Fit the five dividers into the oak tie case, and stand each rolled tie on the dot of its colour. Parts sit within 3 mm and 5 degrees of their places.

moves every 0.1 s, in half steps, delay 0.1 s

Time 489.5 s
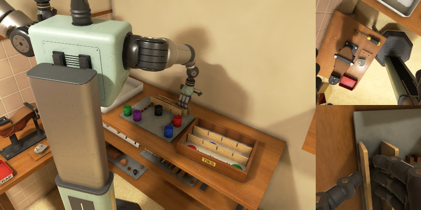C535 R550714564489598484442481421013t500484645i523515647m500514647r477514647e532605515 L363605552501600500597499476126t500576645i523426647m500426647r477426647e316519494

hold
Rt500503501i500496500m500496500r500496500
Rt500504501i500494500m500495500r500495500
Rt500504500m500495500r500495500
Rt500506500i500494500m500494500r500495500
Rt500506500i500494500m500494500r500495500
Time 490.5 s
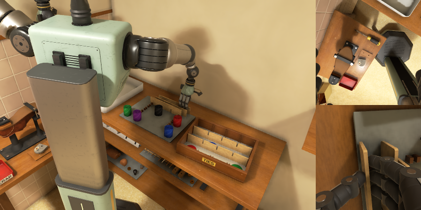C535 R550714564489598484442481421001t500488646i523507648m500507647r477507647e532605515 L363605552501600500597499476126t500576645i523426647m500426647r477426647e316519494

Rt500530480i500484491
R499490494i500483492m500483492r500484492
R499476494t500529481
R501454496
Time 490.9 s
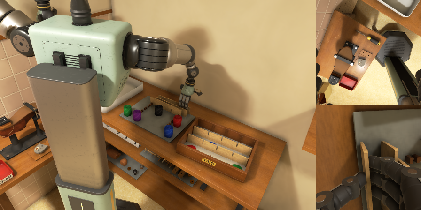C535 R549713564489598484443480421000t500490644i523507646m500507646r477507646e533604515 L363605552501600500597499476126t500576645i523426647m500426647r477426647e316519494

R501430496
R503410492500498500500
R504400488500494500500
R514412471500478500500
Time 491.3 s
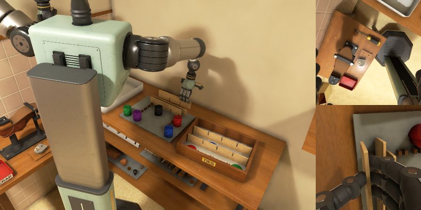C535 R550700564489598484443481420000t500491644i523507646m500507646r477507646e544594511 L363605552501600499597499476126t500576645i523426647m500426647r477426647e316519494

R529440442500454497500
R540468420500436497500
R546486412501428498500e556460442
R547498411501428498500
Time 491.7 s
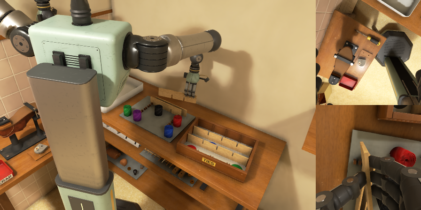C535 R555687554496598482469482407000t500491644i523507646m500507646r477507646e558582501 L363605552501600499597499476126t500576645i523426647m500426647r477426647e316519494

R548500409501428498500
R547500411503428500500
R547498411503428500500
R548498409503426500500
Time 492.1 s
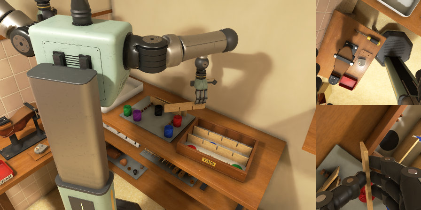C535 R566687535507598484522483404000t500491644i523507646m500507646r477507646e570575485 L363605552501600499597499476126t500576645i523426647m500426647r477426647e316519494

R548498409503426500500e540504393
R546504412503430500500e533516386 Le504500505
R544514418501436498500e522520390
R534522438501450498500e513514421
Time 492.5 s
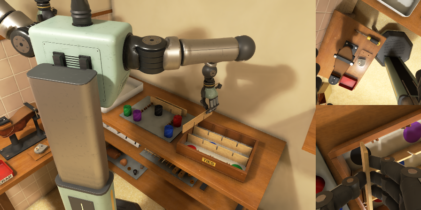C535 R576687515513599492568485429000t500491644i523507646m500507646r477507646e578576461 L363605552501600499597499476126t500576645i523426647m500426647r477426647e316519494

R519526467501472498500e503510468
R505520489e501504496
R498508499500498500500
R497500500
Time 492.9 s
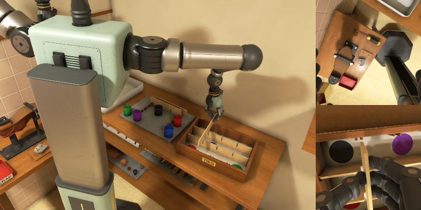C535 R581692507516599496583485447000t500491644i523507646m500507646r477507646e580578451 L364604552501600500597499477126t500576645i523426647m500426647r477426647e316519494

hold
hold
R500502497
R497508500500502497500
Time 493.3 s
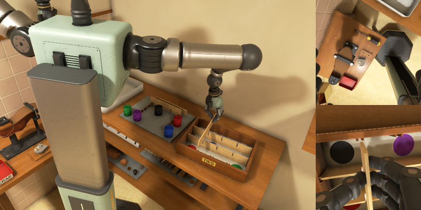C535 R581693507516599496584485447000t500491644i523507646m500507646r477507646e580578451 L363604552501600500597499476126t500576645i523426647m500426647r477426647e316519494

R497514500
R497518500498500499500
R497516498
R498512496
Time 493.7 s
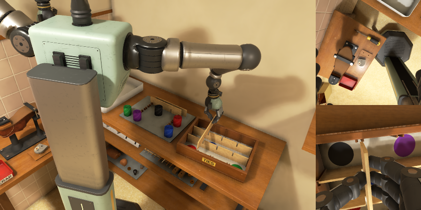C535 R581696507517598495583483447000t500491644i523507646m500507646r477507646e579579454 L363605552501600500597499476126t500576645i523426647m500426647r477426647e316519494

R498512496497500500500
R498516499493500503500e495516524
R497518500491500506500
R500518500492500504500
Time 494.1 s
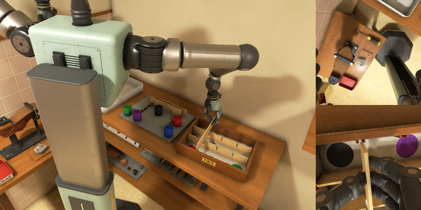C535 R581699508516598493583483447000t500491644i523507646m500507646r477507646e579581457 L363604552501600500597499476126t500576645i523426647m500426647r477426647e316519494

R498516499495500504500
R500512497
R500506497
hold
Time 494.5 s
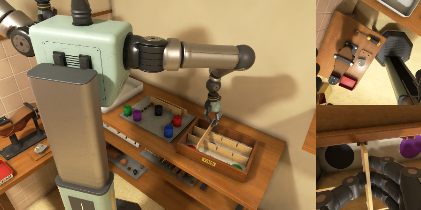C535 R581703508513599489584483448000t500491644i523507646m500507646r477507646e578583461 L363605552501600500597499476126t500576645i523426647m500426647r477426647e316519494

hold
hold
R498508496
R498518496
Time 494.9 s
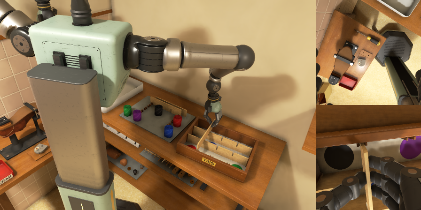C535 R581703508513599489584483448000t500491644i523507646m500507646r477507646e578583461 L363605552501600500597499476126t500576645i523426647m500426647r477426647e316519494

R498526496
R496532495501500498500t500528483i500482491m500482491
R495534494
R497540493t500527483i500482491m500482491
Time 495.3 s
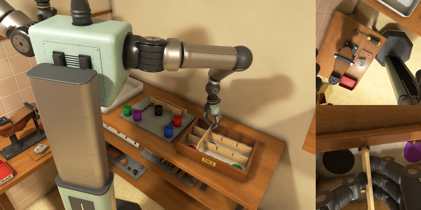C535 R581708509514598490583483447000t500492643i523508647m500508647r477508646e577585463 L363604552501600500597499476126t500576645i523426647m500426647r477426647e316519494

R500540493
R499534494
hold
hold
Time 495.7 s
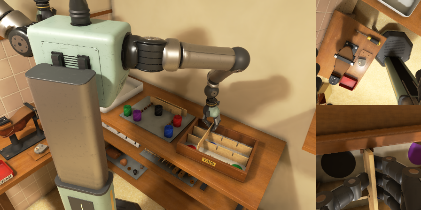C535 R581711509514598490583482447000t500494641i523509647m500509647r477510647e576587465 L363605552501600500597499476126t500576645i523426647m500426647r477426647e316519494

hold
R503508492t500519490i500485493m500485493r500485494
R503498492t500507497i500495498m500495498r500495498
R503492492t500500499i500501500m500501500r500501500
R503484492502500501500t500500499
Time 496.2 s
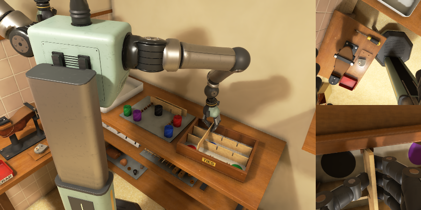C535 R581711509514598490583483448000t500494641i523510647m500510647r477510647e577587465 L363605552501600499597499476126t500576645i523426647m500426647r477426647e316519494

R503474492503500502500t500500499i500501500m500501500
R501470488503498502500t500501499m500501500r500501500
R488478472t500500499i500503500m500503500r500503500
R477488454
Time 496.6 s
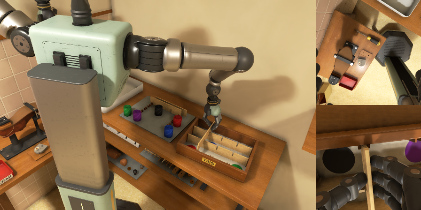C535 R581707508512599491584485448003t500490642i523511648m500511647r477511647e578585460 L363604552501600500597499476126t500576645i523426647m500426647r477426647e316519494

R470494442
R466494438
R466494438t500503498
R466496438
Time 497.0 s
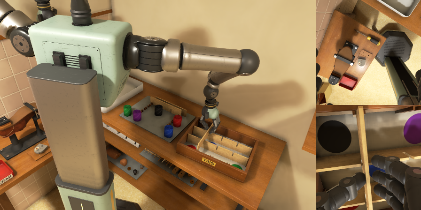C535 R575706497512599492584485448007t500488642i523513648m500513647r477514647e579583451 L363604552501600499597499476126t500576645i523426647m500426647r477426647e316519494

R466496438
R464496437t500504498
R466496438502502501500
R468496442t500504498
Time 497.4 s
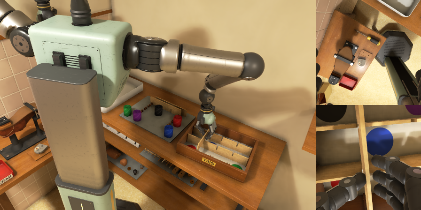C535 R567705485513599492584485448007t500489641i523513648m500514647r477514647e580582441 L363604552501600500597499476126t500576645i523426647m500426647r477426647e316519494

R477496454
R485498467
R493498483t500505499
hold
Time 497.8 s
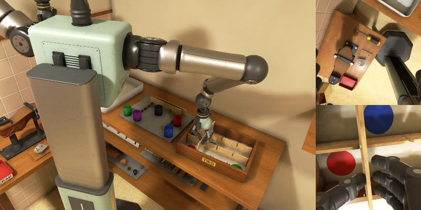C535 R561704475512599493584486448007t500489641i523513648m500514647r477514647e579581433 L363604552501600500597499476126t500576645i523426647m500426647r477426647e316519494

hold
Rt500505498
Rt500495503i500496499m500497499r500498500
Rt500493503i500493499m500493499r500494500
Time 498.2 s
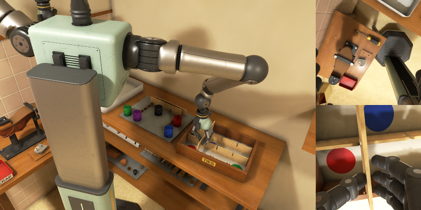C535 R561704475512599492584486448006t500490642i523513648m500514647r477514647e579581433 L363605552501600500597499476126t500576645i523426647m500426647r477426647e316519494

R502500497i500493499
Ri500494500m500495500r500494500
Ri500498500
Rt500508498i500497499m500497499r500496498
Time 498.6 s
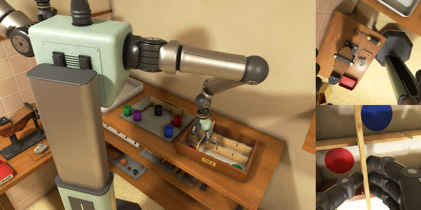C535 R561704474512599492584486447006t500483644i523506647m500507647r477508647e579581432 L364604552501600500597499476126t500576645i523426647m500426647r477426647e316519494

Rt500519492i500491495m500491495r500491495
Rt500501501i500498500m500498500r500498500
Rt500507497i500494497m500495498r500494498
Rt500518491i500488494m500489495r500488495
R498500499t500528482i500482490m500484491r500483491
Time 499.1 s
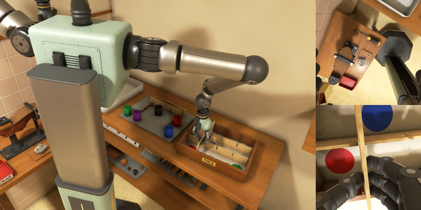C535 R561704475512599492584486447002t500486644i523505647m500505646r477505647e579581433 L363604552501600500597499476126t500576645i523426647m500426647r477426647e316519494

R498504499t500528483i500483491m500485492
R498508496m500484493r500484492
R498512496
R498518496
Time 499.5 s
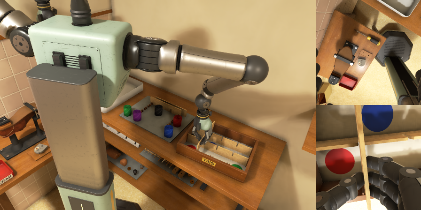C535 R561704475512599492584486447000t500488643i523504646m500504645r477504646e579581433 L363604552501600500597499476126t500576645i523426647m500426647r477426647e316519494

R498516496m500484492
R498514496
R498514496
R498512496
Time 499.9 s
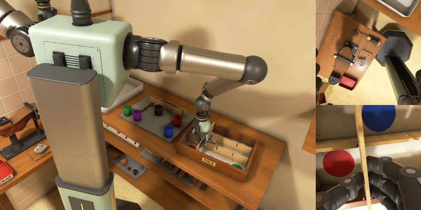C535 R561708474512599492584486447000t500488643i523504646m500504646r477504646e579583435 L364604552501600500597499476126t500576645i523426647m500426647r477426647e316519494

R498506496
Ri500483492r500483491
hold
hold
R498506496
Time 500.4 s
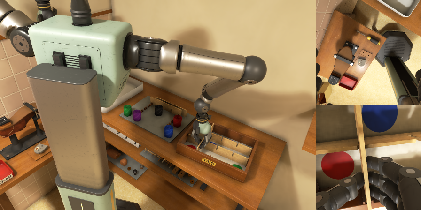C535 R561710474512599493584486447000t500488643i523504646m500504646r477504646e579583436 L363605552501600500597499476126t500576645i523426647m500426647r477426647e316519494

R500512497
R501514496
R500514497
R501514496
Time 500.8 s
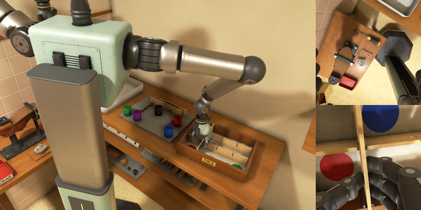C535 R561712474512599493584486447000t500488643i523504646m500504646r477504646e579584437 L363604552501600500597499476126t500576645i523426647m500426647r477426647e316519494

R501512496
hold
hold
hold
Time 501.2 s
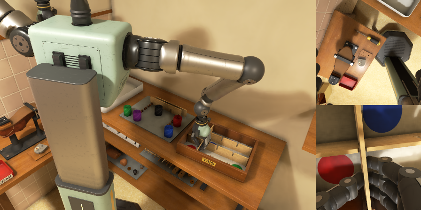C535 R561714474512599493584486447000t500488643i523504646m500504646r477504646e579585439 L363605552501600500597499476126t500576645i523426647m500426647r477426647e316519494

Rt500514494i500491496m500491496r500491496
Rt500501500i500499500m500499500r500499500
Rt500499500i500501500m500501500r500501500
hold
Rt500500499i500501499m500501499r500501499
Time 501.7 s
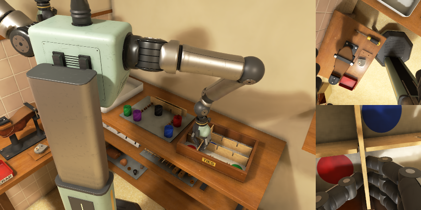C535 R561714474512599492584486447002t500485644i523505646m500505646r477505647e579585439 L363605552501600500597499476126t500576645i523426647m500426647r477426647e316519494

Ri500501500m500502500r500502500
Rt500500499i500502500
hold
R498492499t500501499i500501500
R498478499
R498454503500502500500
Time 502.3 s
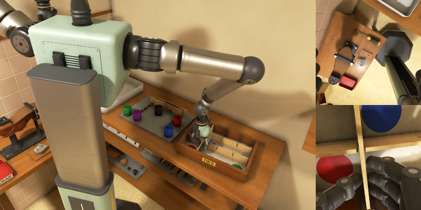C535 R561714474512599492584486447005t500484643i523507646m500507646r477507646e579585439 L363604552501600500597499476126t500576645i523426647m500426647r477426647e316519494

R495428506501504498500
R481428533500518497500t500500501i500502500m500502500r500502500
R465452573497540498500t500499501i500506500m500506500r500506500
R452474608495556496500t500499502
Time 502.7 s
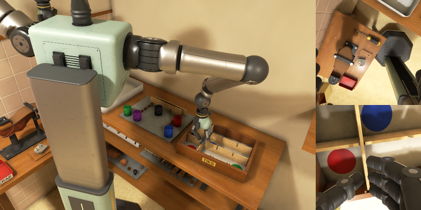C535 R560702477512599492580485442005t500485643i523507646m500507646r477507647e579582434 L363604551501600500597499476126t500576645i523426647m500426647r477426647e316519494

R447490622492562497500
R446496624492564497500t500501501
R446498619492564497500
R446498616494564498500t500502500e451516630
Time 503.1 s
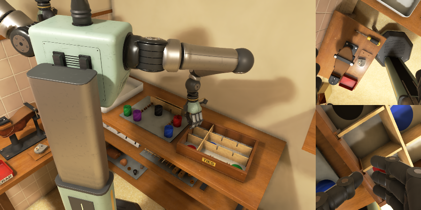C535 R550699502509598483548481415011t500484645i523512646m500512646r477513646e577587464 L364605553501600499597499476126t500576645i523426647m500426647r477426647e316518494

R447498612494564498500e443502624
R449496616494564498500e434492620
R451498620494564498500e425496611
R452498621494564501500e419502602
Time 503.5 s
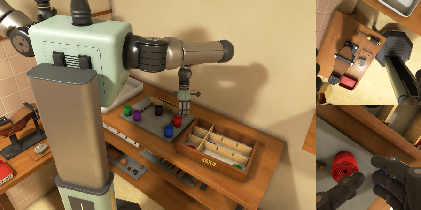C535 R538698527501597475503475403009t500485645i523512646m500513646r477513647e565588491 L363604552501600500597499476126t500576645i523426647m500426647r477426647e316519494

R453498617494562501500e414510589
R455498611494560501500
R459502594496554502500
R470510569499540502500
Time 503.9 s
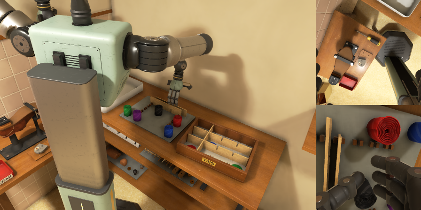C535 R528698553488596473459470413009t500486645i523512646m500513646r477513647e547590510 L363605552501600499597499476126t500576645i523426647m500426647r477426647e316519494

R485516538500522500500
R497516515500510500500
R500508503502504501500
hold
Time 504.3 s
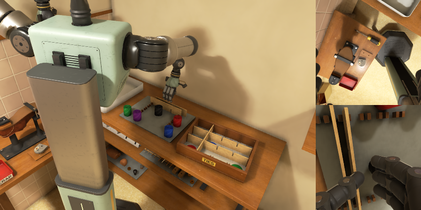C535 R523701564482595474443469424009t500486645i523512646m500513646r477513647e534595518 L363605552501600500597499476126t500576645i523426647m500426647r477426647e315519493

hold
hold
hold
hold
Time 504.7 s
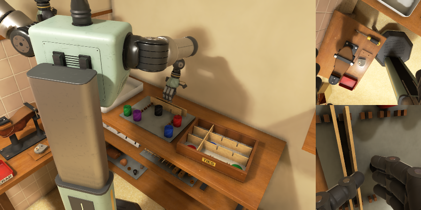C535 R523702564482595475443469424009t500486645i523512646m500513646r477513647e535596517 L363605552501600500597499476126t500576645i523426647m500426647r477426647e316519494

R502498497
hold
R502500497
hold
hold
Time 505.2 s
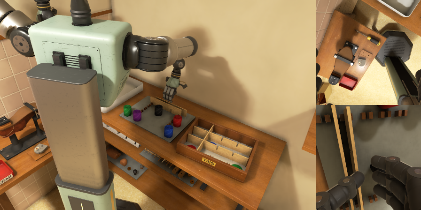C535 R524702564482595475443469424009t500486645i523512646m500513646r477513647e534596517 L363605552501600500597499476126t500576645i523426647m500426647r477426647e316519494

B501500500
B507497500
B517492500
R503500500 B524489500
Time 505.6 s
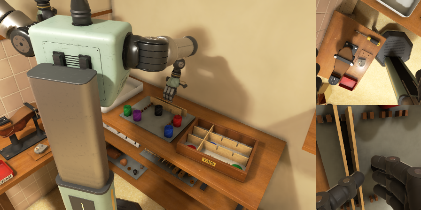C535 R524701565482595475442470424009t500486645i523512646m500513646r477513647e535596518 L363604553501600500597499476126t500576645i523426647m500426647r477426647e316519494

B522490500
B512494500
hold
hold
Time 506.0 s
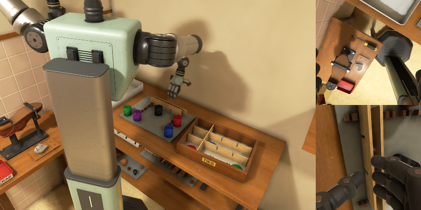C535 R531703574481595474443468424009t500486645i523512646m500513646r477513647e540596526 L371605563500600499597500476126t500576645i523426647m500426647r477426647e322519502

hold
hold
hold
hold
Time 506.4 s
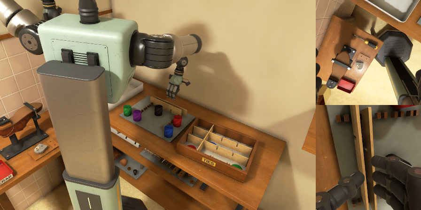C535 R529701571482595476443470424009t500486645i523512646m500513646r477513647e541595525 L368604558501600500597499477126t500576645i523426647m500426647r477426647e321519501

hold
hold
hold
R495506487 L497496490
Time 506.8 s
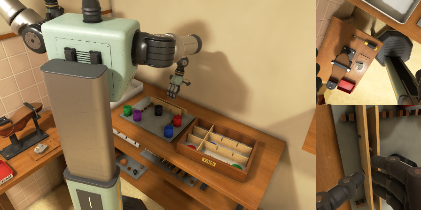C535 R530702572482595475443469424009t500486645i523512646m500513646r477513647e540596525 L370605560501600499597499476126t500576645i523426647m500426647r477426647e322519501

R494520488
R494532491
R496534492
R497528493
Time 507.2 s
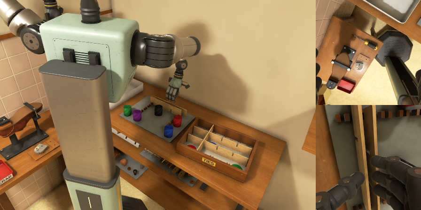C535 R528707570482595475443469424009t500486645i523512646m500513646r477513647e539598525 L369605560501600500597499477126t500576645i523426647m500426647r477426647e322519501

R499518494
R501508498
R503502500
R504500501
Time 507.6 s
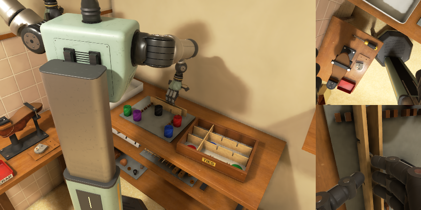C535 R529711570482595475443469424009t500486645i523512646m500513646r477513647e537601525 L369605560501600500597499476126t500576645i523426647m500426647r477426647e322519501

R504502501
R503506500
R501510498
R500510497
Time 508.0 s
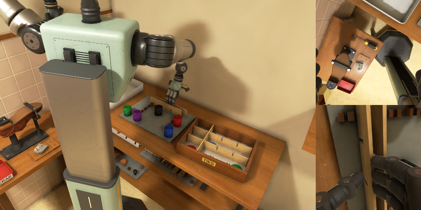C535 R529712571482595475443469424009t500486645i523513646m500513646r477513646e534603526 L369605560501600500597499477126t500576645i523426647m500426647r477426647e322519501

R499514494i500500501m500500501
R501514496
Rm500500501
hold
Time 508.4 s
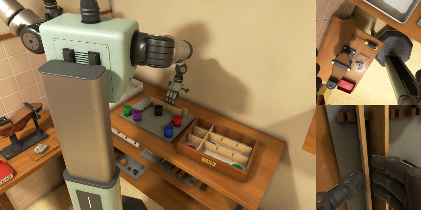C535 R529714571482595475443469424010t500486645i523513647m500513647r477513646e531604527 L369605560501600500597499477126t500576645i523426647m500426647r477426647e322519501

hold
hold
L500498493
R500496493
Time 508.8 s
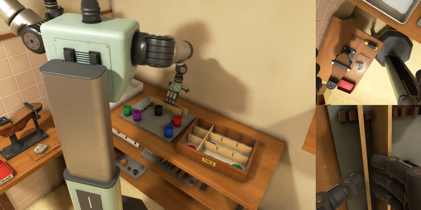C535 R529714572482595475443469424010t500486645i523513647m500513647r477513646e532604527 L369605560501600500597499476126t500576645i523426647m500426647r477426647e322519501

R500496493
hold
hold
hold
